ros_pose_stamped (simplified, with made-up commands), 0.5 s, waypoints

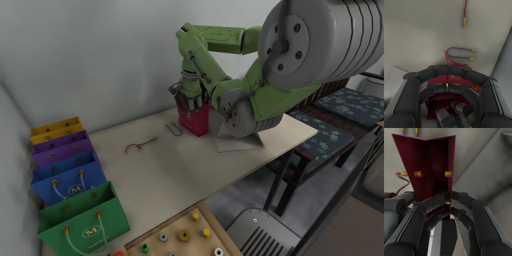R 467 -10 140, -31 1 -95, -2 -100 0, 0, tips 18 -2 146, 18 10 147, -18 9 147, -18 -3 145. L 473 67 127, 18 -1 -98, 98 -4 18, 0, tips 18 9 131, 18 -4 132, -18 -9 131, -18 9 130. Base. Camera -17 477 509, 60 -54 -59, -67 -74 -2
right_pose: {position: {x: 0.4674, y: -0.0102, z: 0.1401}, orientation: {x: -0.988, y: 0.008, z: 0.155, w: 0.002}}
right_gripper: {position: 0.0000}
right_thumb: {thumb_x: 0.0182, thumb_y: -0.0019, thumb_z: 0.1456}
right_index: {index_x: 0.0184, index_y: 0.0103, index_z: 0.1467}
right_middle: {middle_x: -0.0184, middle_y: 0.0092, middle_z: 0.1465}
right_ring: {ring_x: -0.0184, ring_y: -0.0030, ring_z: 0.1449}
left_pose: {position: {x: 0.4727, y: 0.0667, z: 0.1273}, orientation: {x: 0.720, y: 0.688, z: 0.062, w: 0.065}}
left_gripper: {position: 0.0000}
left_thumb: {thumb_x: 0.0183, thumb_y: 0.0087, thumb_z: 0.1311}
left_index: {index_x: 0.0184, index_y: -0.0037, index_z: 0.1318}
left_middle: {middle_x: -0.0184, middle_y: -0.0088, middle_z: 0.1307}
left_ring: {ring_x: -0.0184, ring_y: 0.0089, ring_z: 0.1303}
base: {forward: 0.0000, left: 0.0000, turn_left: 0.000}

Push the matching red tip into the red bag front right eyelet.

right_pose: {position: {x: 0.4671, y: -0.0082, z: 0.1403}, orientation: {x: -0.988, y: 0.009, z: 0.156, w: -0.001}}
right_thumb: {thumb_x: 0.0182, thumb_y: 0.0113, thumb_z: 0.1381}
right_index: {index_x: 0.0184, index_y: -0.0133, index_z: 0.1346}
right_middle: {middle_x: -0.0184, middle_y: -0.0144, middle_z: 0.1346}
right_ring: {ring_x: -0.0184, ring_y: 0.0154, ring_z: 0.1341}
left_pose: {position: {x: 0.4719, y: 0.0676, z: 0.1259}, orientation: {x: 0.720, y: 0.688, z: 0.063, w: 0.063}}
left_thumb: {thumb_x: 0.0182, thumb_y: -0.0114, thumb_z: 0.1151}
left_index: {index_x: 0.0184, index_y: 0.0252, index_z: 0.1049}
left_middle: {middle_x: -0.0184, middle_y: 0.0203, middle_z: 0.1068}
left_ring: {ring_x: -0.0184, ring_y: -0.0191, ring_z: 0.1074}
base: {forward: -0.0005, left: -0.0001, turn_left: 0.000}
